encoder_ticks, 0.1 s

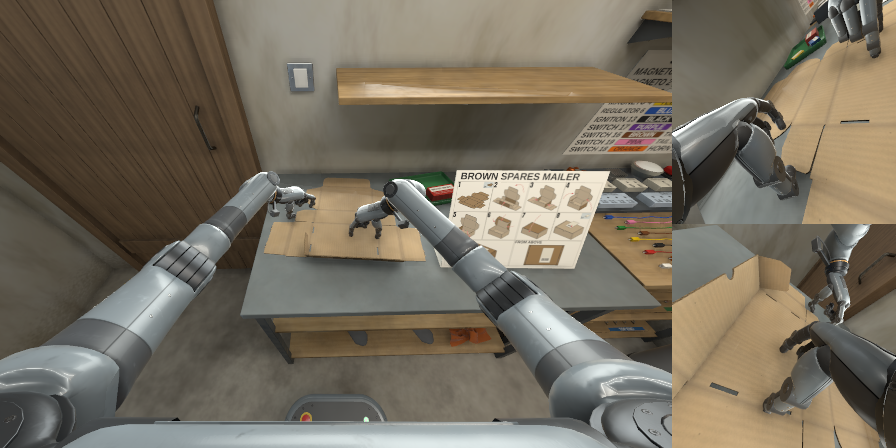R joints 41 27 -33 71 74 -69 -54, 630 -96 817, 2 3 -100, 21 98 4, 51, tips 16 -1 124, 27 90 126, 6 44 72, -13 40 64. L joints 52 22 -31 42 81 -46 -52, 746 131 815, 15 -18 -97, -62 75 -24, 37, tips 14 -9 112, 27 -81 113, 6 -44 75, -13 -40 67. Torso joints 669. Base. Head 0 48. Camera 122 2 1423, 67 0 -74, 0 -100 0
2512,2356,1676,2853,2889,1268,1438,51,16,-1,124,27,90,126,6,44,72,-13,40,64,2639,2299,1692,2528,2975,1525,1454,37,14,-9,112,27,-81,113,6,-44,75,-13,-40,67,669,0,0,2048,2049,2593

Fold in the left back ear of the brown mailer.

2514,2341,1667,2805,2890,1282,1408,51,16,0,125,27,92,126,6,44,71,-13,40,64,2666,2277,1701,2473,2997,1524,1416,34,18,-12,112,27,-81,114,6,-44,74,-13,-40,67,667,0,0,2048,2049,2593
